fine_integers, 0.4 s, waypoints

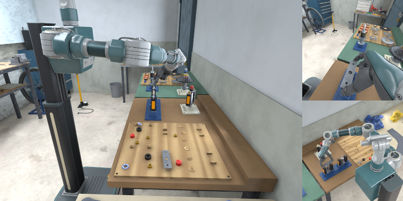R 453 152 145, -52 -4 -85, -7 100 0, 61, tips 15 -6 125, 15 97 125, 6 45 63, -10 43 56, -22 41 51. Base. Camera 498 -869 440, -6 92 -38, 100 7 1
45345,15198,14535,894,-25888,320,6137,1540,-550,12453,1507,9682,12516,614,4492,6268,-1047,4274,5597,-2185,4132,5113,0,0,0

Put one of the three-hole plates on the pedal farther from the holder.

45362,15183,13944,865,-25847,403,4599,1592,657,12647,1568,8538,12732,615,4499,6269,-1069,4301,5560,-2142,4129,5113,-7,-7,1
